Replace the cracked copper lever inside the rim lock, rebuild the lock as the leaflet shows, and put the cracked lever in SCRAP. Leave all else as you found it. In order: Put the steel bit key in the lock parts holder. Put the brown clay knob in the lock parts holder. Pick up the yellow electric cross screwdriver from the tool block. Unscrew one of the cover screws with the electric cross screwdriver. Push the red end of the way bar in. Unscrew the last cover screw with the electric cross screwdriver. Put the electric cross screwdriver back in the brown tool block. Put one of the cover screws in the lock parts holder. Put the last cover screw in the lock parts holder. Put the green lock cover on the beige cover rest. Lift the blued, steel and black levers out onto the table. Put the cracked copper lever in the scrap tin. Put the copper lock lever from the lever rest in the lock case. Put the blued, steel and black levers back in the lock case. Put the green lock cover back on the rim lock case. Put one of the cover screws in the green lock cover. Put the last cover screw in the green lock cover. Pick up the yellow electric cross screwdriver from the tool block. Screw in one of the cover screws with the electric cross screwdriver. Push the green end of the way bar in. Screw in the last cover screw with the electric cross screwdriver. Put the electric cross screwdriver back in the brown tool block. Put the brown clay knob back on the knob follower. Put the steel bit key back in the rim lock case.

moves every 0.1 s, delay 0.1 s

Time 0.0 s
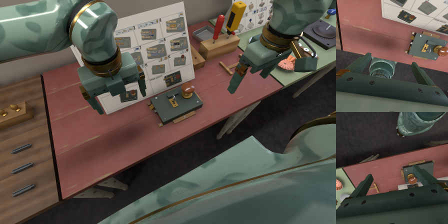C560 R557587321500600499412500453110e614498292 L470589307500600499588500547110e408530270 E472560

hold
B500498500
B501494500
R501500500 B502489500
L501500500 B502483500
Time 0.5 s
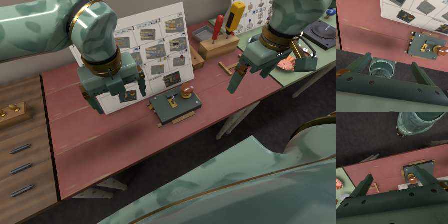C560 R557587322501600499412500453110e614498292 L470589308500600499588500547110e408530270 E472560

B503477500
B504471500
B505466500
B506461500
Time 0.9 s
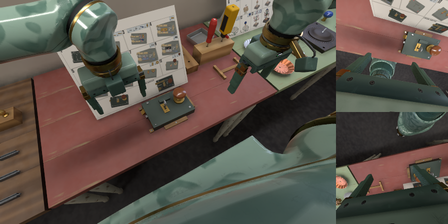C560 R557587322501600499412500453110e614498292 L470589307500600499588500547110e408530270 E472560

B506457500
B507453501
B508449501
B508446500
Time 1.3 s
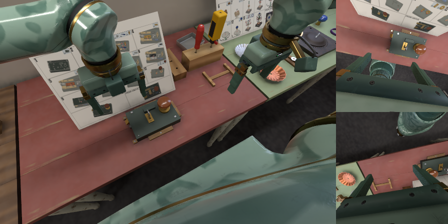C560 R557587322501600499412500453110e614498292 L470589307500600499588500547110e408530270 E472560

B508443500
B508441500
B508440500
B509439500
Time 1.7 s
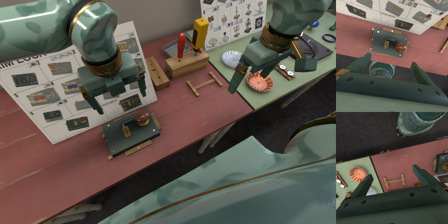C560 R557588322500600499412500453110e614498292 L470589307500600499588500547110e408530270 E472560

B509438501
B509438501
B509439500
B508442500
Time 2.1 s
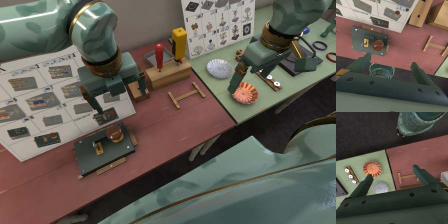C560 R557588321500600499412500453110e611498290 L470589307500600499588500547110e405530268 E472560

B508443500
B508445500
B507449500
B507453500
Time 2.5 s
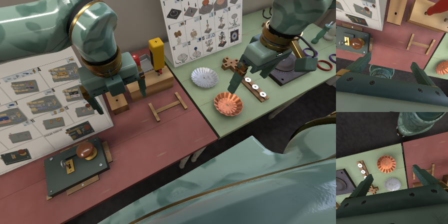C560 R557588321500600499412500453110e614498292 L470589307500600499588500547110e408530269 E472560

L499499499 B506456500
B506461500
B505466501
B504471500
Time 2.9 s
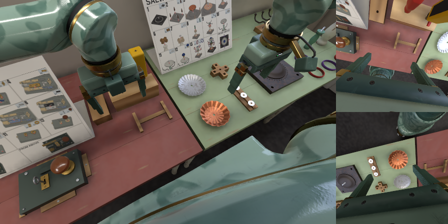C560 R557588321500600499412500453110e614498292 L470589307500600499588500547110e408530269 E472560

B503476500
B503482500
B502488500
B501493500
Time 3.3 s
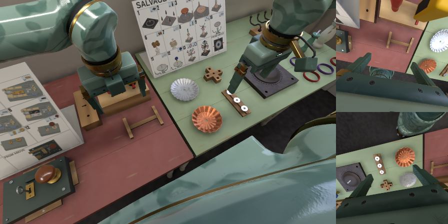C560 R557588321500600499412500453110e613498292 L470589307500600499588500547110e407530269 E472560

hold
hold
hold
hold
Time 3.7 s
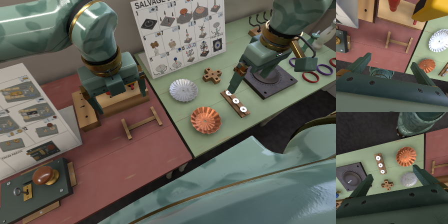C560 R557587322500600499412500453110e614498292 L470589307500600499588500547110e408530270 E472560

hold
E511496
E536485
E567472
E591461
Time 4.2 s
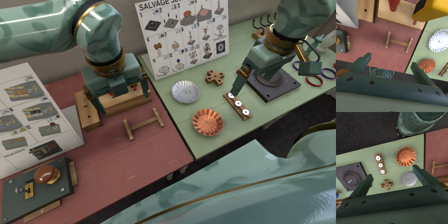C558 R564588316500600499408500460110e618499283 L476590309500600499592500540110e411531276 E476558

E595460
E576468
hold
hold
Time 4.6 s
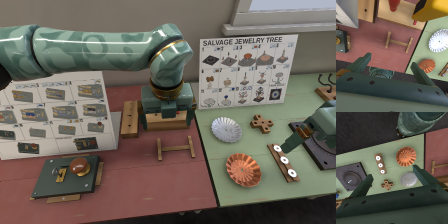C549 R590591286500600499400500496110e629502235 L505593311500600499600500504110e433534303 E498549

hold
hold
hold
hold
hold
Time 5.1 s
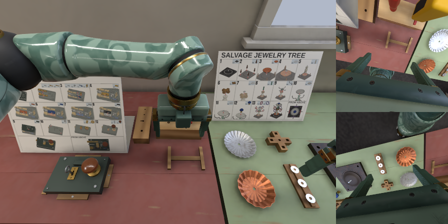C548 R592591281500600499400500500110e629502229 L509593310500600499600500500110e436534306 E500548

L492500498
L482500497501500500460
L467501496501500500460
L454502495501500500460
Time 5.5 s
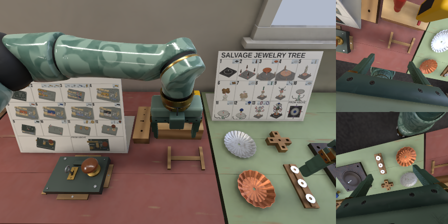C548 R592592281500600499400500500110e629502229 L503593309500600500600500500077e433534305 E500548

L447504493501500500460
L445506493502501500500
L444508492e446504479
L444509492501500501500e448506475
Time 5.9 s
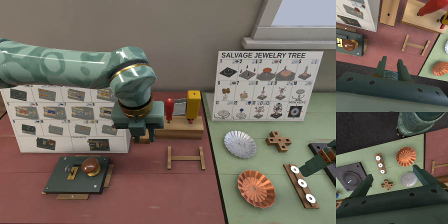C548 R592591281500600499400500500110e629502229 L478596306501600503600499499030e406534298 E500548

L444511493501500501500
L444513493502500501500
L444515492
L445515493501501501500
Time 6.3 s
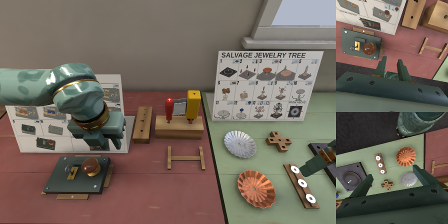C548 R592591281500600499400500500110e629502229 L455601304500600505600500499030e385537283 E500548

L446517493501501500500
L447518493502500500500
L449519493502500501500
L453519494
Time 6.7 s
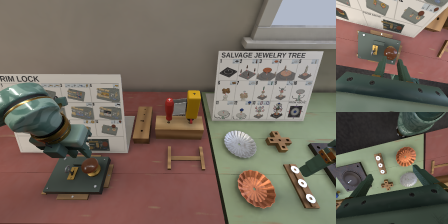C548 R593591281500600499400500500110e629502229 L432609301501600508600499498030e369540263 E500548

L465515495501500501500
L477509497
L489504498
hold
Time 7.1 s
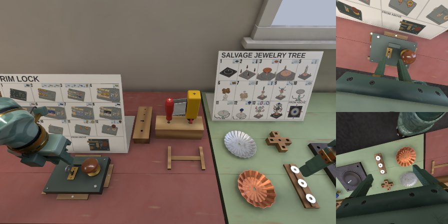C548 R592591281500600499400500500110e629502229 L421614300500600509600500498030e365542252 E500548

hold
hold
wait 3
L498504500499500500500
L497510499497500500500
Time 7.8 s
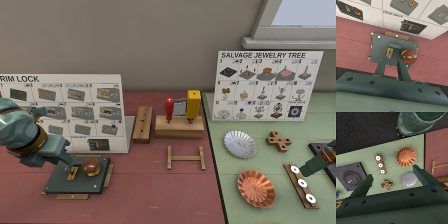C548 R592591281500600499400500500110e629502229 L421614300500600508600500498030e365542252 E500548

L496517498495500500500
L496522498495500500500
L497524498497500499500
L498523497
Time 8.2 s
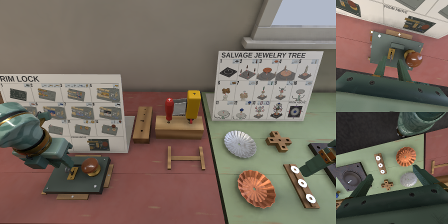C548 R592591281500600499400500500110e629502229 L420620299500600503600500498030e366543255 E500548

L499517498500500500500
L500509499
L501503500
hold
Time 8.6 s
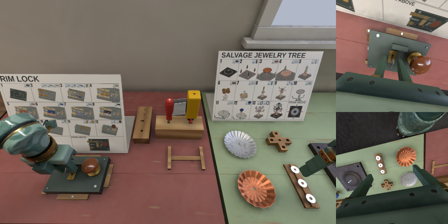C548 R592591281500600499400500500110e629502229 L419628299501600502600499498030e367546256 E500548

hold
L500500499500500500470
hold
hold
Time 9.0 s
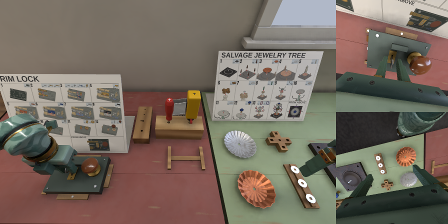C548 R593591281500600499400500500110e629502229 L420628299501600502600499498009e367546256 E500548

hold
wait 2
L500495500
L500489501
L500480501
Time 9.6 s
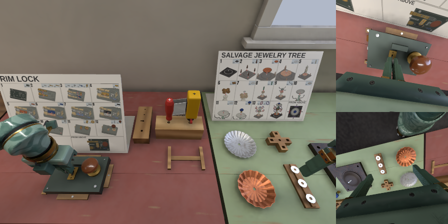C548 R592591281500600499400500500110e629502229 L420627299501600502600499498004e366545255 E500548

L500474502
L503469503500498500500
L508468505500495500500
L519468507500489500500
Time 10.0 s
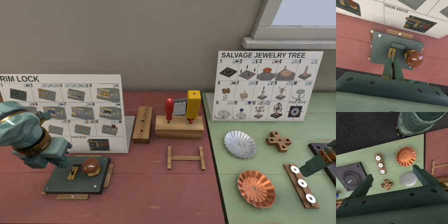C548 R593591281500600499400500500110e629502229 L420615300501600502600499500004e366542255 E500548

L530470510500484500500e511488528
L539476513501479500500
L545482515501476500500
L550488516501473500500
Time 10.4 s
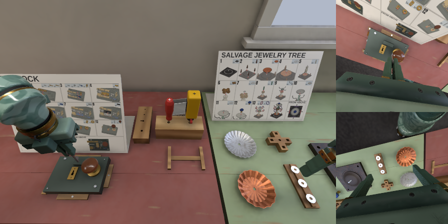C548 R592591281500600499400500500110e629502229 L434604304499600503597500526004e374538270 E500548

L550490517502472500500
L548491519502472500500
L544491523501473500500
L535491532501473500500
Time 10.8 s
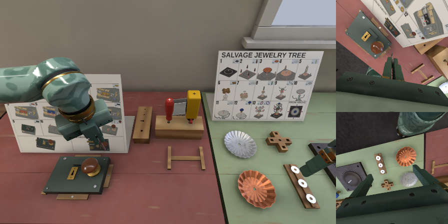C548 R592591281500600499400500500110e629502229 L455600312497600503578501562004e390538289 E500548

L526491540502472500500
L519490546502472501500
L516491550502472501500
L515492552502472501500
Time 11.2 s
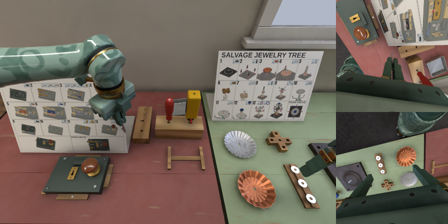C548 R593591281500600499400500500110e629502229 L466596329494600502547501588004e406537298 E500548

L514495551502473501500
L511502545501476501500
L508511537501480501500
L505522524502488501500
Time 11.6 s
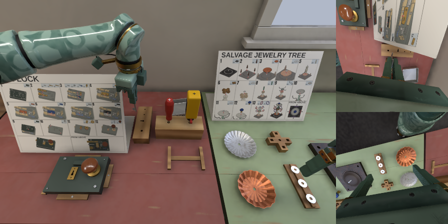C548 R592591281500600499400500500110e629502229 L472595349492600499511502599004e422538304 E500548

L501530512502494501500
L498534504
L498534501
L498526500
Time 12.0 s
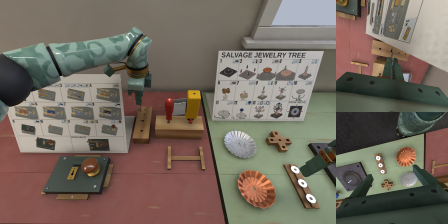C548 R592591281500600499400500500110e629502229 L474606353491600500502500600004e426543304 E500548

L499517500
L499507500
hold
hold
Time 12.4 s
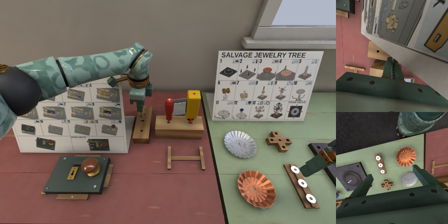C548 R592591281500600499400500500110e629502229 L473614354491600500502500600004e426548304 E500548

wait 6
L500501499
L501503499
L502505499
L502505499
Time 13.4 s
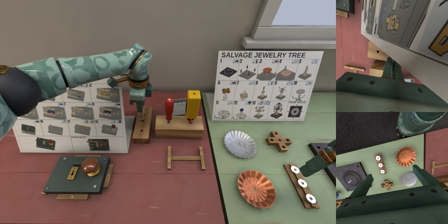C548 R592591281500600499400500500110e629502229 L474615354491600500502500600004e427549304 E500548

L501505499e501508499
L500505500e501508498
L500506500e501505499
L500506500
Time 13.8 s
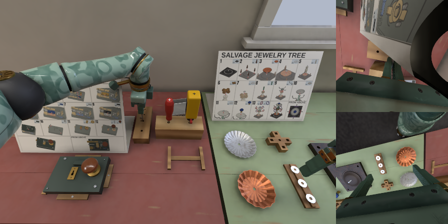C548 R592592281500600499400500500110e629502229 L474618354491600500502500600004e427552304 E500548

L500506499
L500505499
L500505499
L500505500
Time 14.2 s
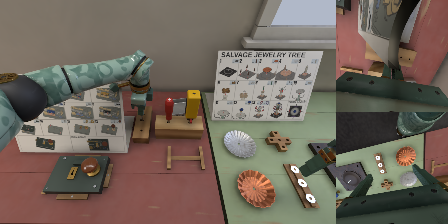C548 R592591281500600499400500500110e629502229 L474621353491600500502500600004e427553304 E500548

L500505500
L500505500
L499505499
L499505499
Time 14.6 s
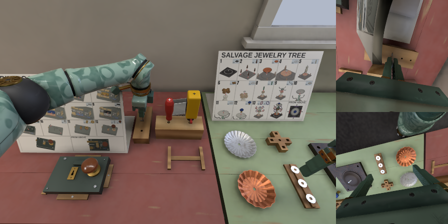C548 R592591281500600499400500500110e629502229 L474623354491600500502500600004e428554304 E500548

L500505500
L500506500
L500505499
hold
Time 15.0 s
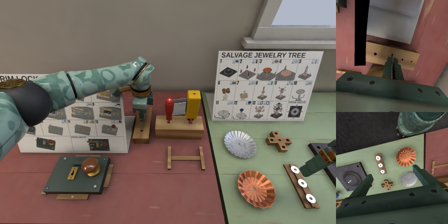C548 R592591281500600499400500500110e629502229 L474626354491600500502500600004e428556303 E500548

hold
L500501500500500499526
hold
hold
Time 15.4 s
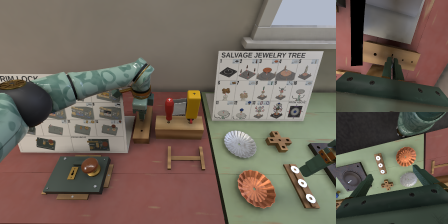C548 R592591281500600499400500500110e629502229 L474626354491600500502500600030e428556303 E500548

hold
hold
hold
hold
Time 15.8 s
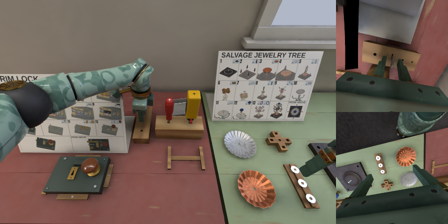C548 R592591281500600499400500500110e629502229 L474626354492600500502500600030e428556303 E500548

hold
hold
L500494499
L500488499
